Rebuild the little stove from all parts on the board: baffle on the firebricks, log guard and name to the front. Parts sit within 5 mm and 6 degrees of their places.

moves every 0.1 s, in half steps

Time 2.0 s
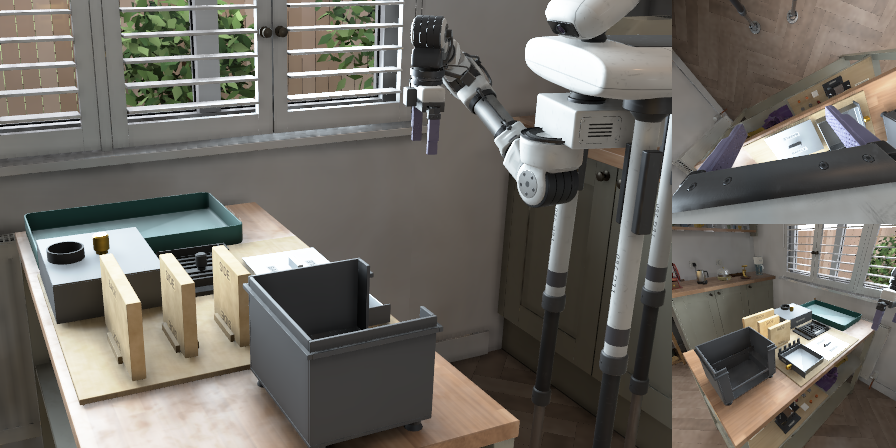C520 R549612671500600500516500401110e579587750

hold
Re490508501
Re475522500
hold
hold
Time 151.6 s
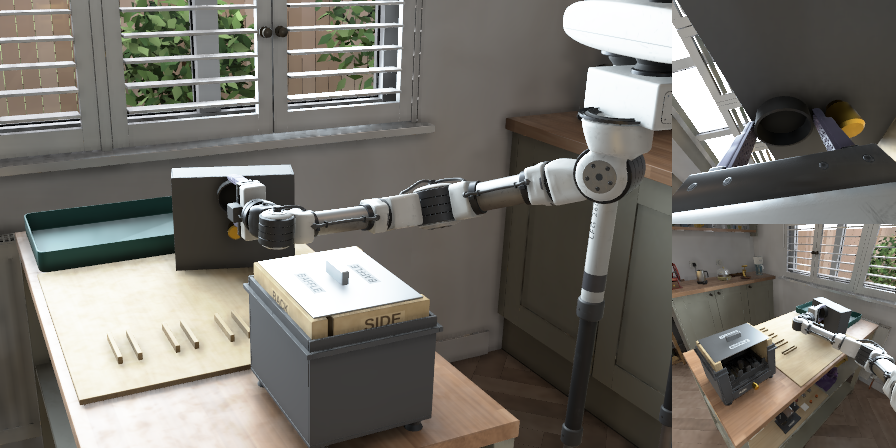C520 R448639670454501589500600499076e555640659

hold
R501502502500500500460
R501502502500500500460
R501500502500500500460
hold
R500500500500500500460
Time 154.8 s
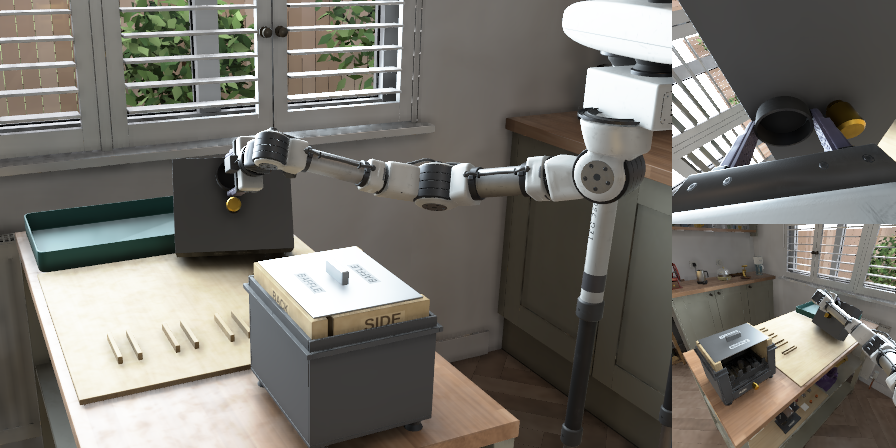C520 R445634692456545577507588453071e556632665

R499474498
R501472498
hold
hold
R503478497
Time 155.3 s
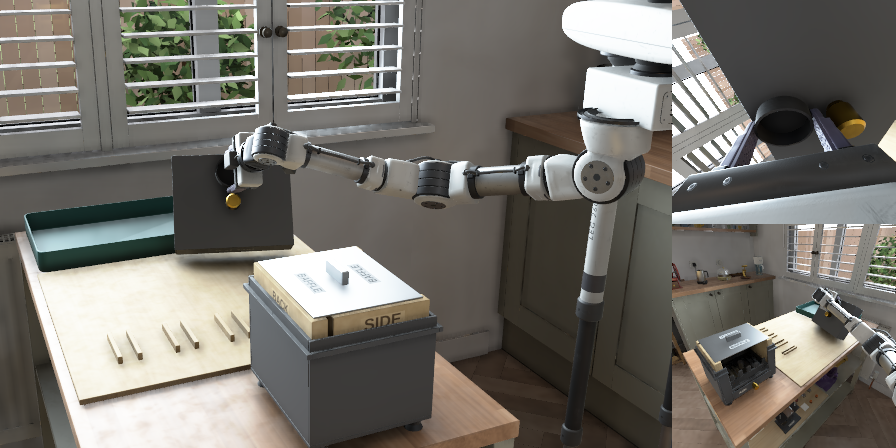C520 R444632692456546577508588452071e556630665

hold
R503480495503500503500
R503490497
hold
hold
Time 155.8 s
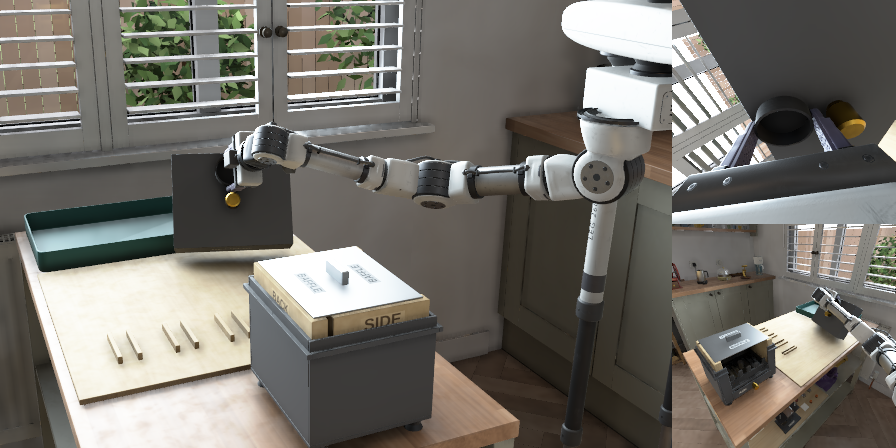C520 R444632692456545577507588453071e556630665

hold
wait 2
R503486497
R505482497
hold
hold
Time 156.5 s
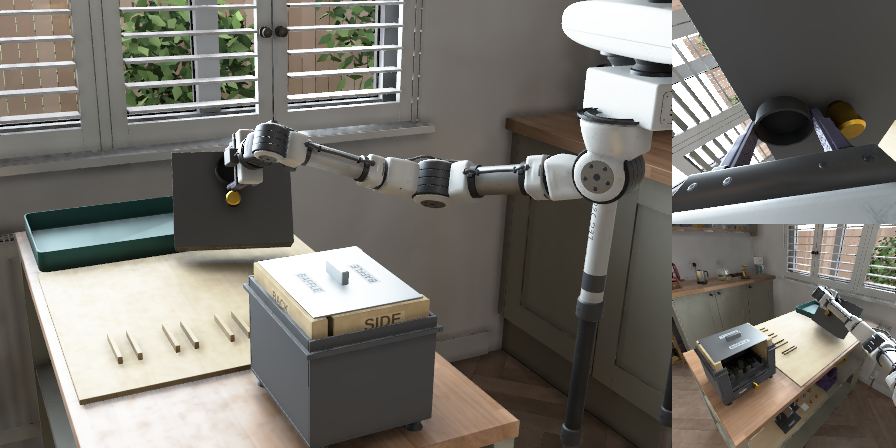C520 R445631691455545577507588453071e556630665

hold
R503488497504498501500
R506484492504494501500
R509482485502486501500
R511478480501480504500
R514476476503474503500e532514537
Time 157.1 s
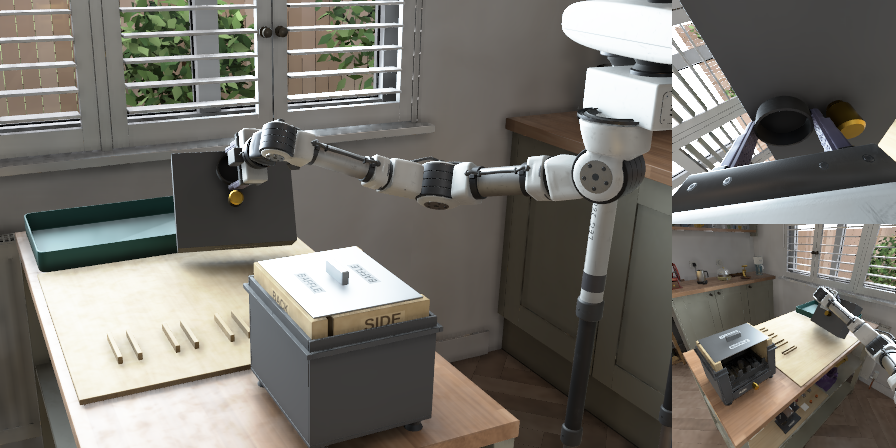C520 R446630689449545573512588454071e559632669

R517472471502466501500
R523468463504458501500
R528462457503452503500
R533458452503446503500
R536454449502442501500
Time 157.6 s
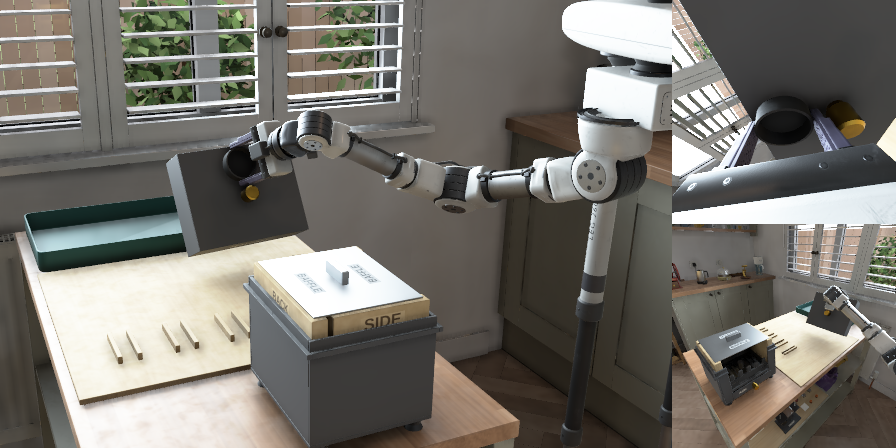C520 R451624680426545549528588462071e571638680

R542450448503440503500e562510546
R546448447501440504500e559504542
R550444446501440504500e553500538
R553442443501442504500e545496531
R558438439499444504500e541490529
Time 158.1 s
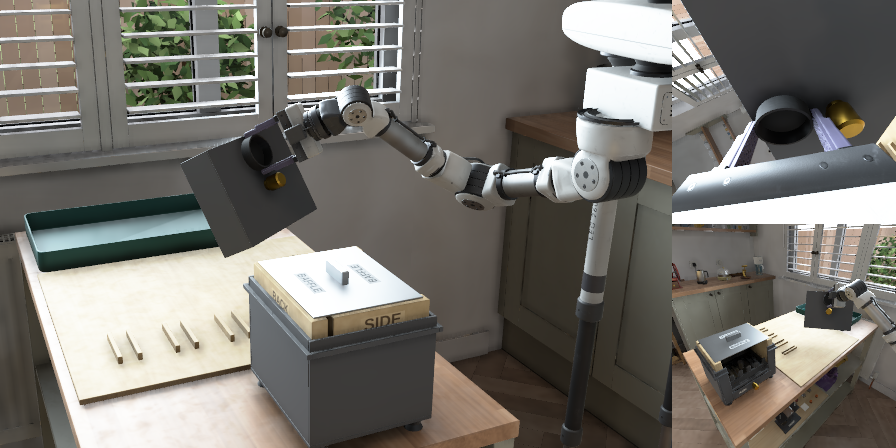C520 R462614666411546506544588483071e584638689

R561436434499444504500e533490522
R567436431499446504500e523490517
R568436428499450504500e516490512
R571436425497456505500e508488508
R572436421497458505500e503488505
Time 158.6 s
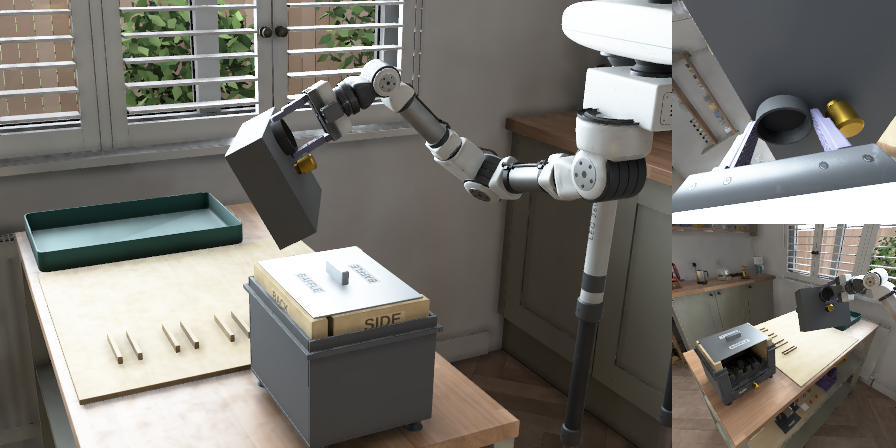C520 R476603650416546470548588502071e589634694

R573440417497462505500e499486504
R573444415497466503500e494488502
R572448411497472503500e489488499
R569452407497476503500e484488496
R568456406497480503500e485486498
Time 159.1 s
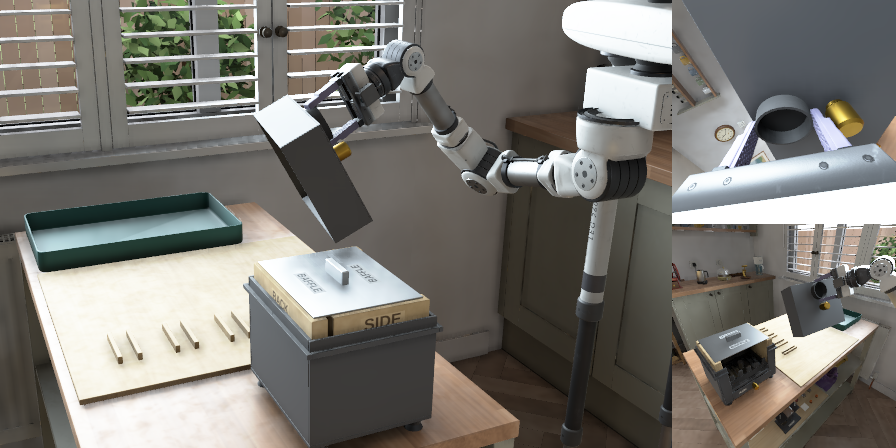C520 R496591627430546446545588516071e587630694

R566460406497482503500e482484496
R566464404497484503500e478480493
R563468403497488503500e475476492
R558474400499490502500e470474489
R556478398e465464486
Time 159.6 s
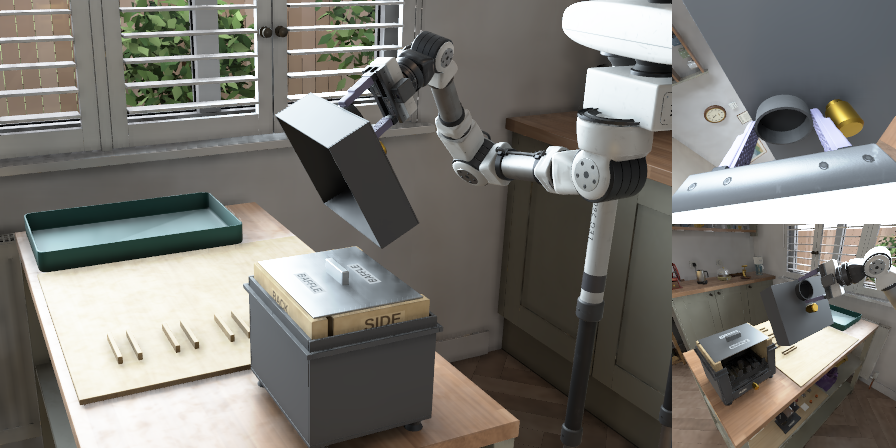C520 R510586604436546438543588520071e581624692

R554484399499494502500e459462480
R554488399e457458476
R550488398e451454470
R545492397
R541498398e445448455
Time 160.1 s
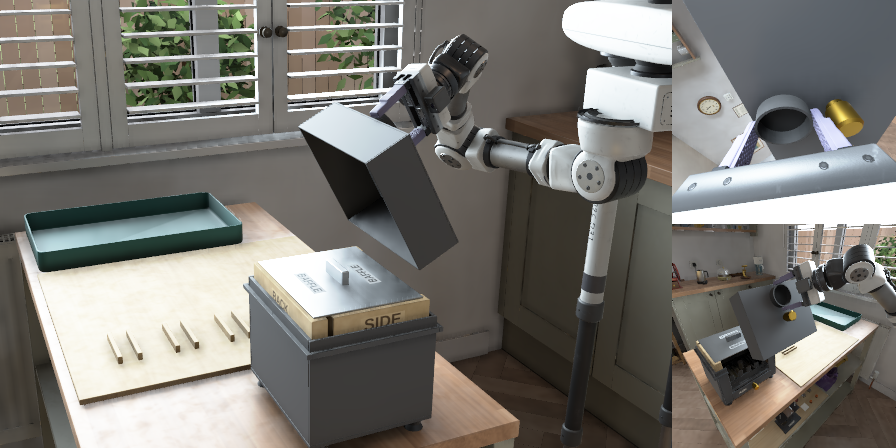C520 R523585576438545436542588521071e569613685

R536502402e448446452
R531502413e452454451
R522502426e455466448
R515502440501502502500
R508502450
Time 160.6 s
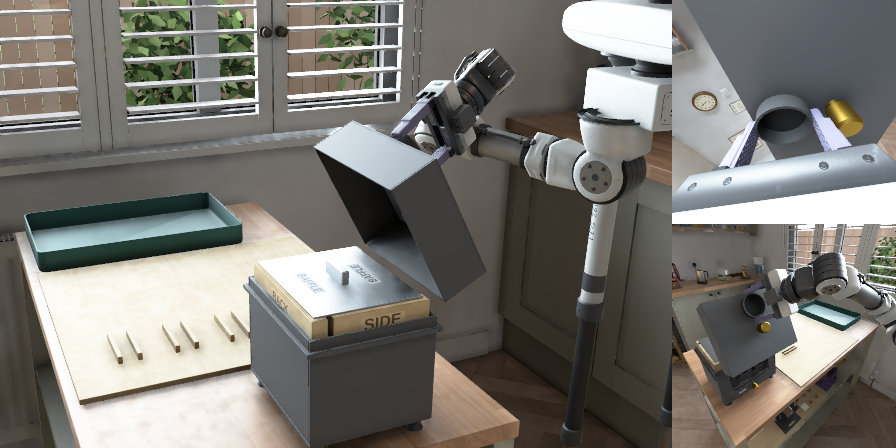C520 R530588554438545436542588522071e557602671

R505498465e481486474
R503496479e488494487
R502492491e495498495
R499488498
hold
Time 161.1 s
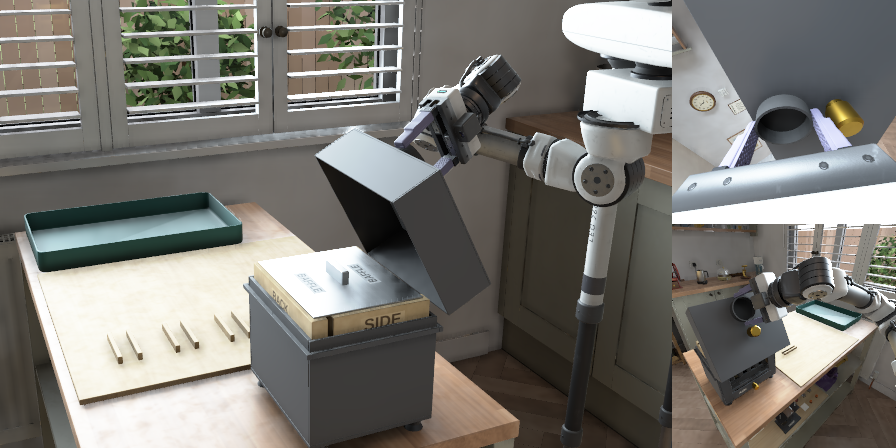C520 R530590548437546437542588522071e554600666

R501488504497500503500
R503490503495500503500
hold
hold
hold
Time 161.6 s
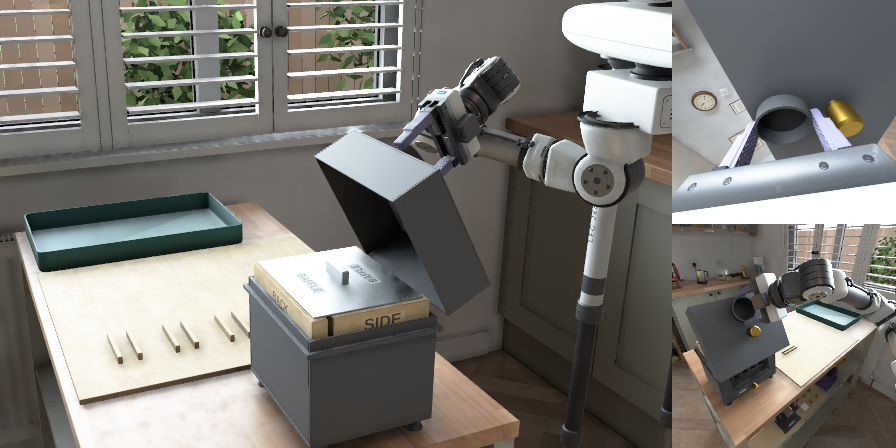C520 R530589548437545436542588521071e554600666

hold
R503490503497500503500
hold
R501492502
R498496501
R494498500
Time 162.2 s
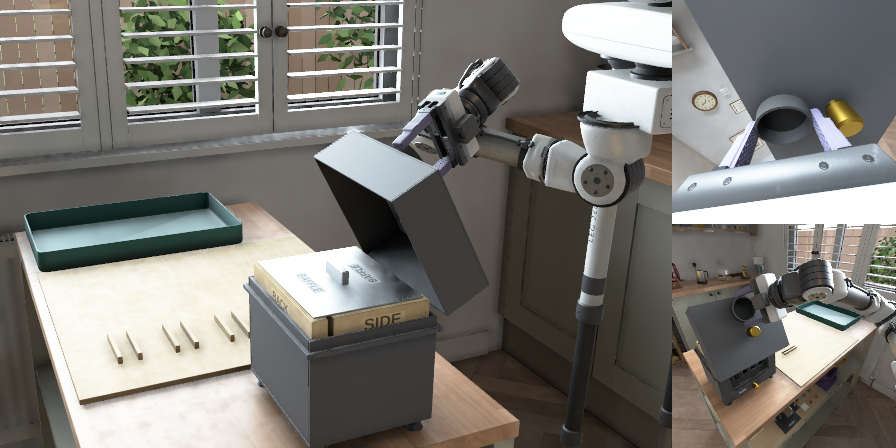C520 R529590548437544436542589520071e554601667

R493502498499500502500
R494500500
R498502499
R501500502
R502498501
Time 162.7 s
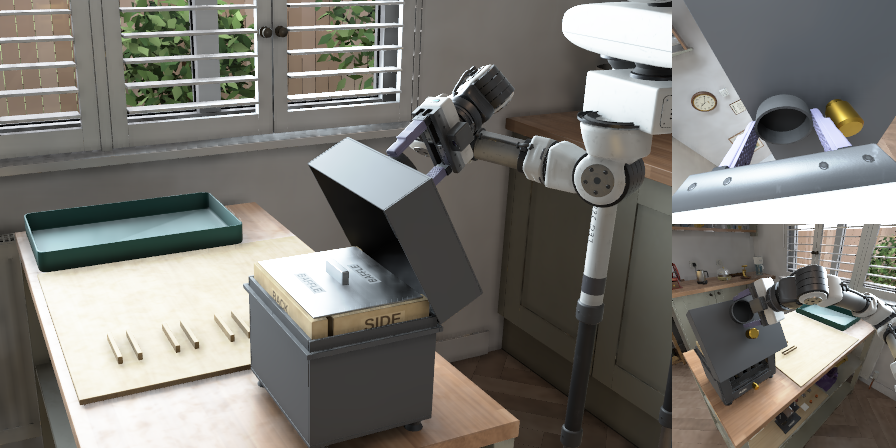C520 R527593547437544436542589520071e553603666

R503494503
R503492503
hold
hold
R502492501
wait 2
R500492500498500501500
R498492499499500498500
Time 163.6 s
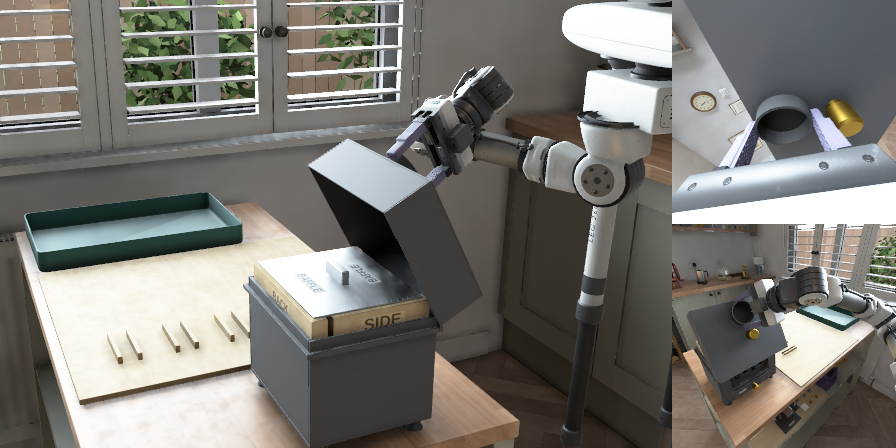C520 R527593547437545436542588521071e553603666

R491492496500500494500
R486494493502500491500
R479494491505500486500
R474496488506500484500
R472496489506500484500
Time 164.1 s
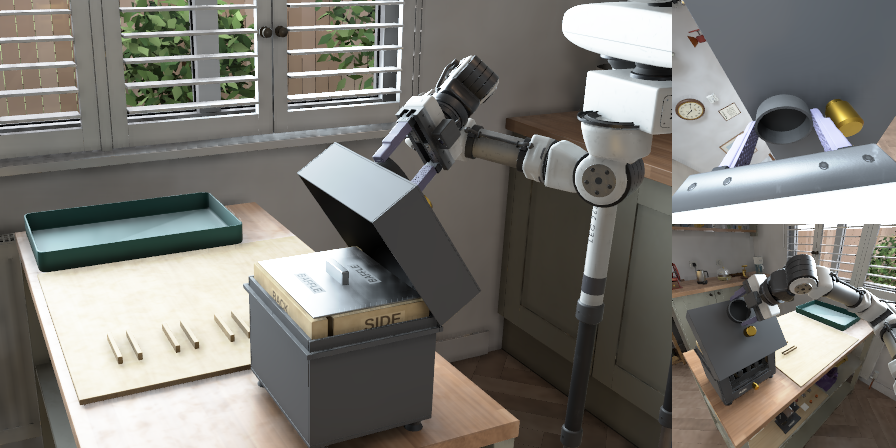C520 R522593544443554439551582525071e551601662

R472498489506502484500
R472500487506502484500
R470502487508500481500e488482470
R470504487508500481500e488484470
R472504489508500481500e487488468
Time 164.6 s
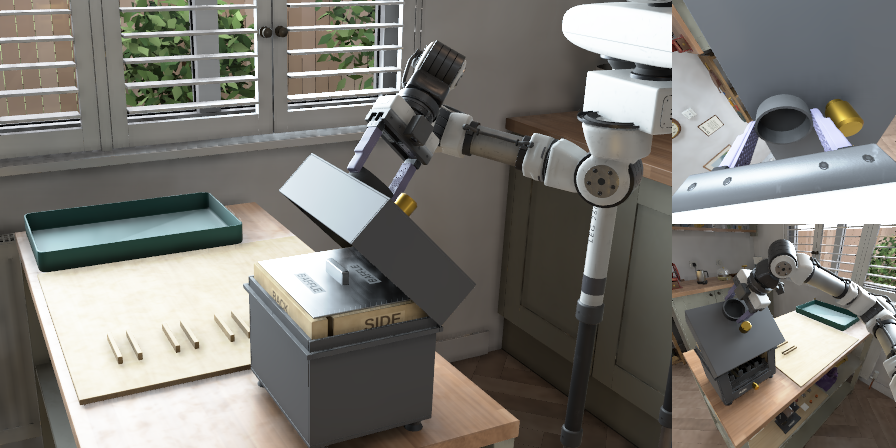C520 R514595541454568444564570531071e547597654

R474506488506502484500e487490468
R474506488506502484500e489488466
R472510489508502481500e488488464
R472510489508500481500e488492464
R474512488508500481500e488494462
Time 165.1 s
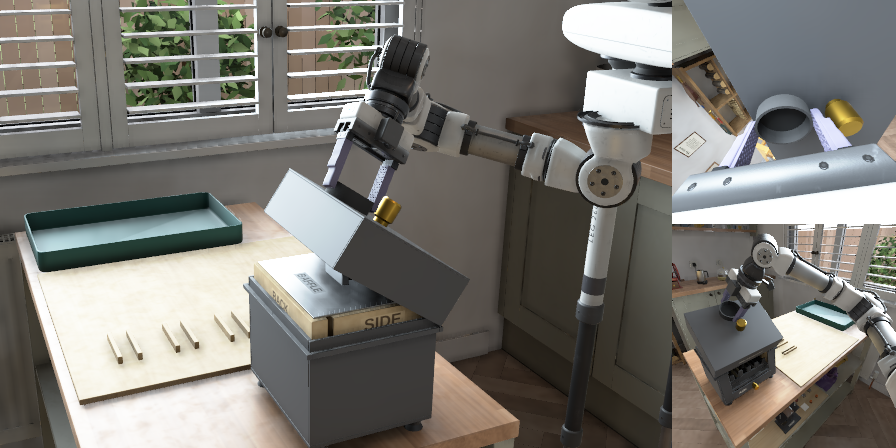C520 R507599537466580450575555537071e544594645

R474516488506500482500e490492463
R476518488506502484500e490494461
R477518490508502483500e489498459
R479518491507502486500e490498461
R481516492505500486500e494496470
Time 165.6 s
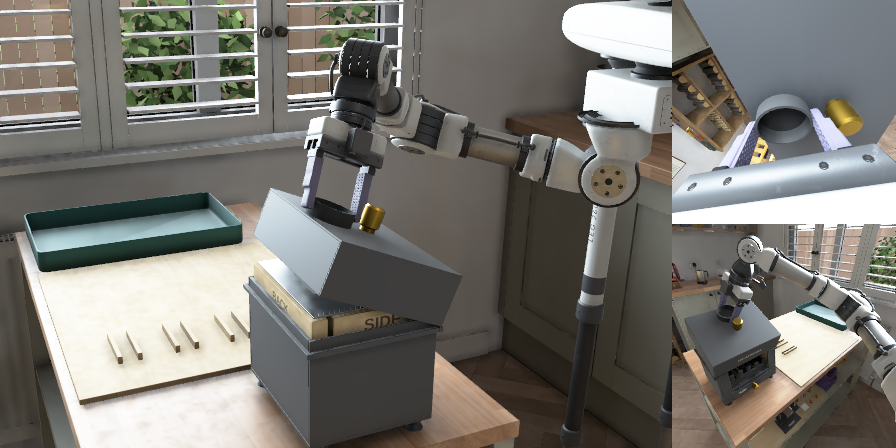C520 R500604534481588457583538540071e541593635

R488510495502500491500
R493506498501502496500
R498502499500502500500
hold
hold
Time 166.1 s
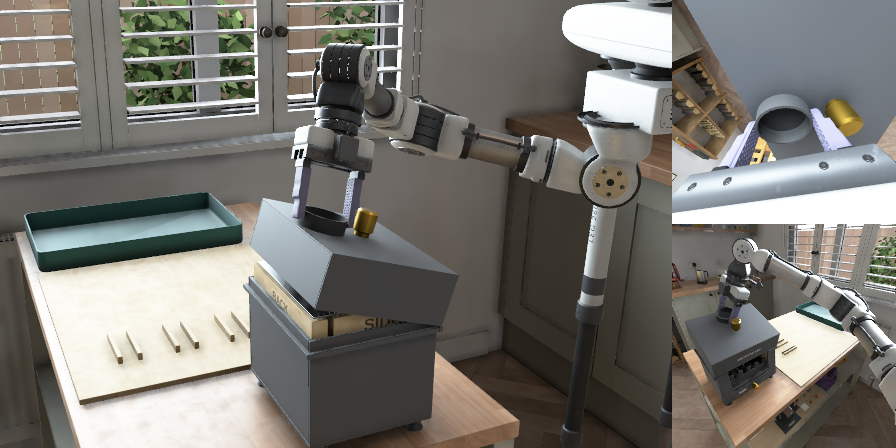C520 R498606533487590459586531541071e541593631

R502496501499500502500
hold
hold
R502496501
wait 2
R500498500498500501500
R498502499499500498500
R493506498503500495500
R491510496504502493500
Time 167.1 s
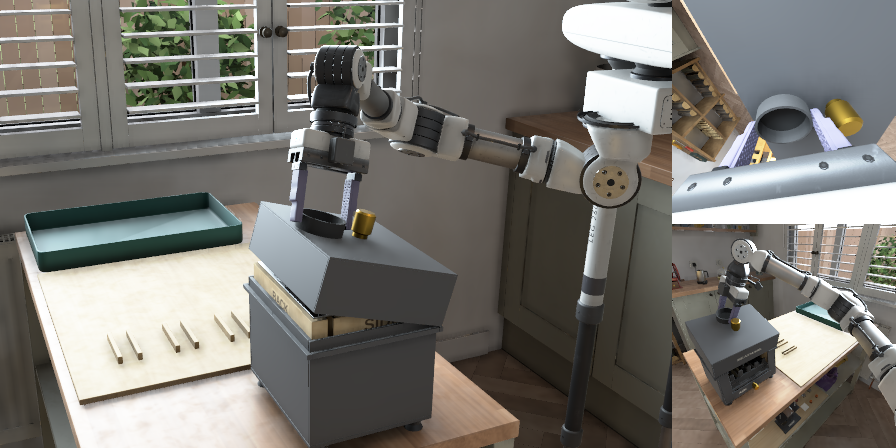C520 R497607533490591460587528541071e540593629

R488514495506502490500
R488516493505500488500
R486518493505500488500
R486516495505500488500
R488516495506500490500
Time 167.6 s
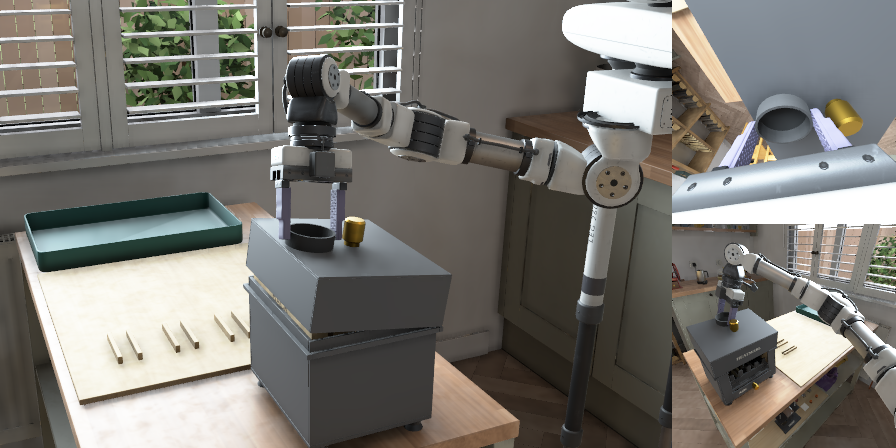C520 R493612531501594466589515543072e540594620

R491514496504500491500
R493512496504500493500
R495510497502500493500
R495508497502500493500
R496506499503500495500
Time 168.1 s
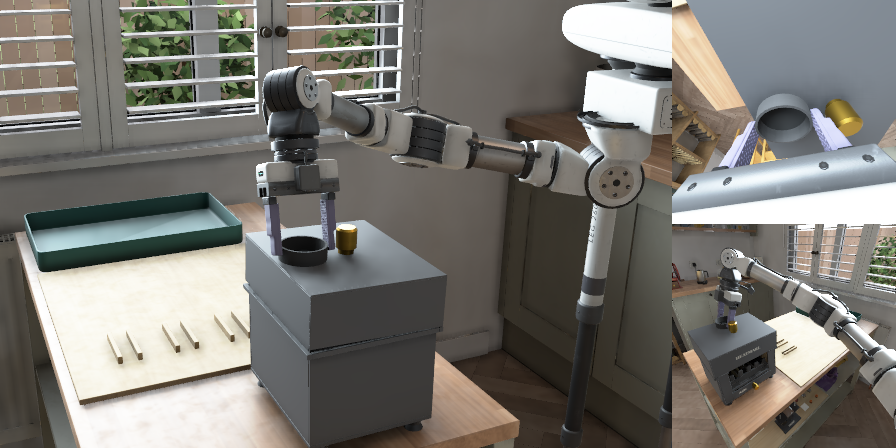C520 R491617530510595470590505543072e539594612

R498506499501500498500
R500504500499500498500
R498504501
hold
R498504501502502499500
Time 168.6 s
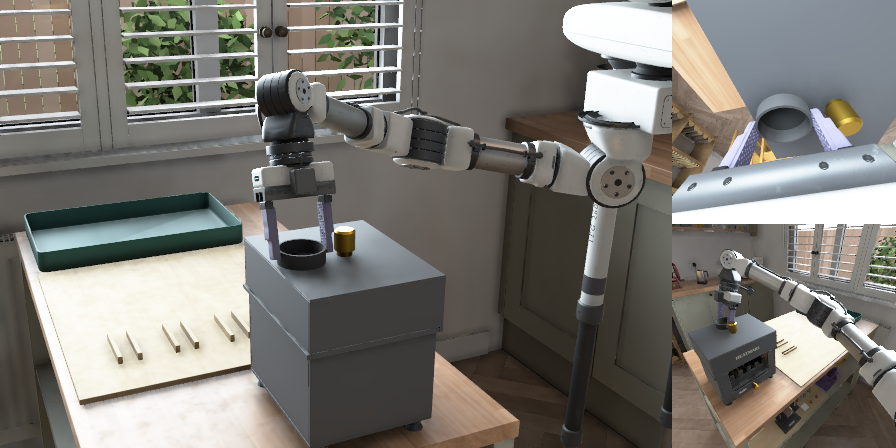C520 R490618530512595470590502543072e540595610

hold
hold
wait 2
R499508498502500499510
R499506498502500499508
R500504500
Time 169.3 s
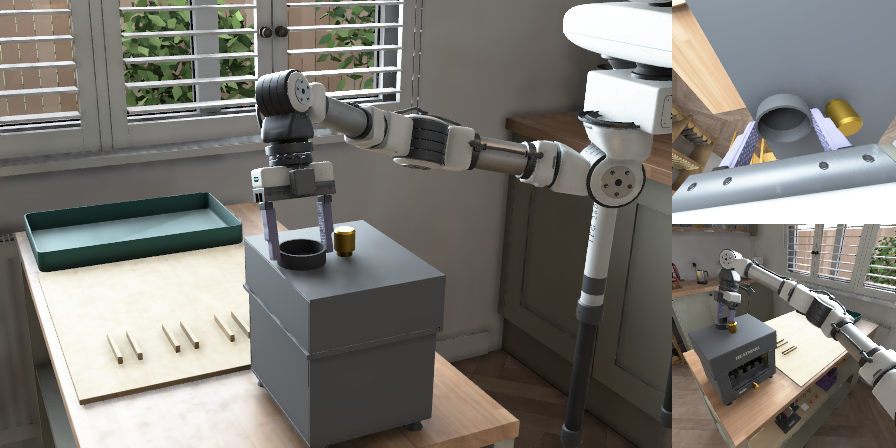C520 R490618530512595471590501543072e540594609

R500500500
R500496500498500501500
R504492501
hold
hold
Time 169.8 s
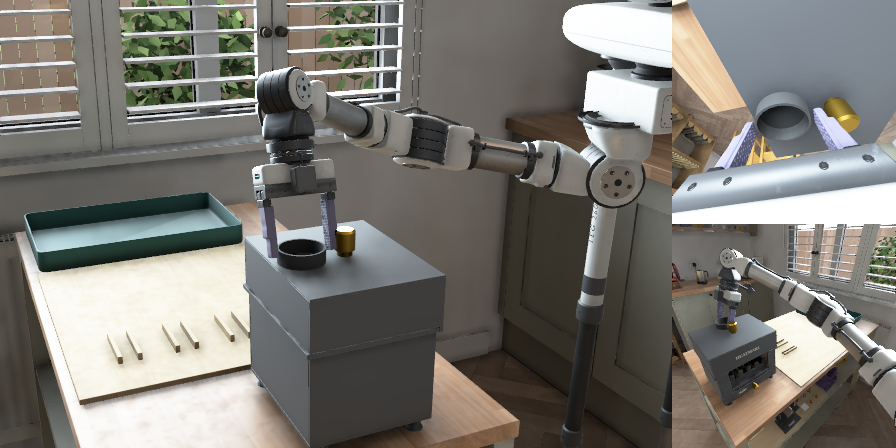C520 R491617530512595470590502543080e540594610

hold
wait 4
R498502501
R498504501
hold
hold
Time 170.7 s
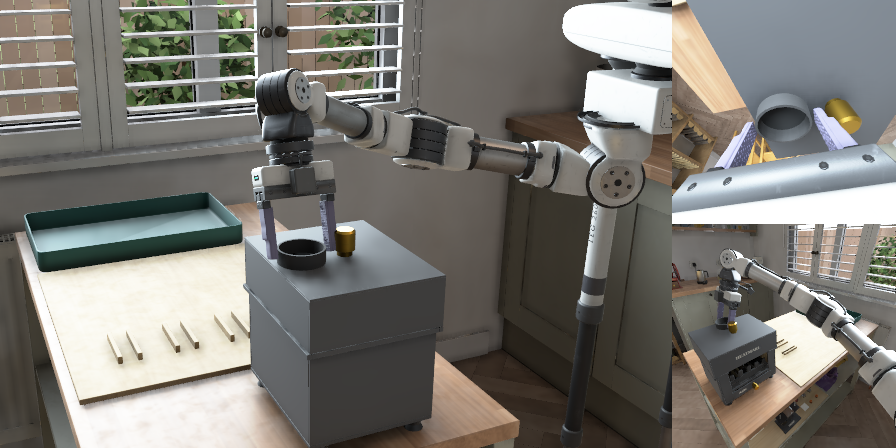C520 R490617530512595471590502543080e540594610

hold
R499490502
R499476504e504480499
R498454507e509466494
R498438509
R499434513
